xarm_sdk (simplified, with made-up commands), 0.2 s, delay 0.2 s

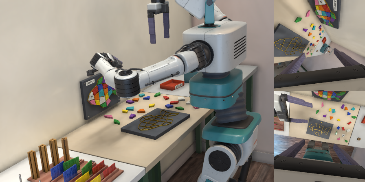R 304 19 442, 0 0 -100, 0 -100 0, 128. L 449 122 280, 9 -88 -47, 61 -32 73, 128. Base. Camera -524 1591 751, 50 -81 -30, -86 -51 -8
right.set_servo_cartesian([304.2, 19.3, 441.7, 180.0, 0.0, 0.0])
right.set_gripper_position(850)
left.set_servo_cartesian([449.3, 122.1, 280.1, 122.9, 30.2, 24.1])
left.set_gripper_position(850)
base.move(0.0, 0.0, 0.0)

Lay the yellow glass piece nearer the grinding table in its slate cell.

right.set_servo_cartesian([304.2, 19.3, 441.6, 180.0, 0.0, 0.0])
left.set_servo_cartesian([452.8, 162.4, 215.9, 144.7, 14.6, 18.1])
